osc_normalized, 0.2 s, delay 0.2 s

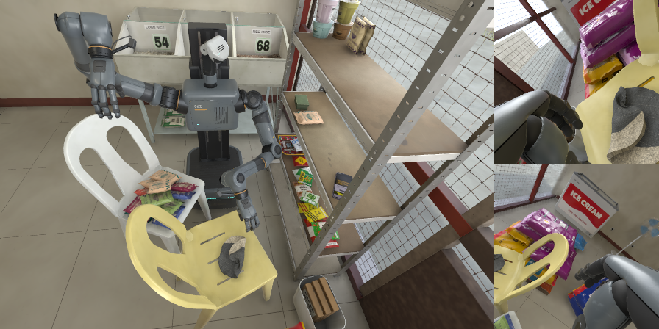R 449 -303 1071, 0 0 -100, 100 0 0, 96, tips 17 -13 122, 29 106 123, 6 107 125, -18 107 121. L 644 127 554, 11 5 -99, -90 -41 -12, 47, tips 17 -15 124, 26 -78 125, 6 -78 125, -15 -78 121. Camera 1162 8 1525, -67 13 -73, 13 99 6

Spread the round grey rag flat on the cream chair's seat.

[0.000, 0.000, 0.000, 0.000, 0.000, 0.000, -1.00, 0.000, 0.000, 0.000, 0.000, 0.000, 0.000, 0.000, 0.000, 0.000, 0.000, 0.000, 0.000, 0.040, -0.092, -0.053, 0.011, -0.043, 0.154, 0.56, 0.009, -0.112, -0.024, -0.009, 0.063, -0.009, 0.000, 0.026, -0.009, 0.002, 0.019, 0.000]
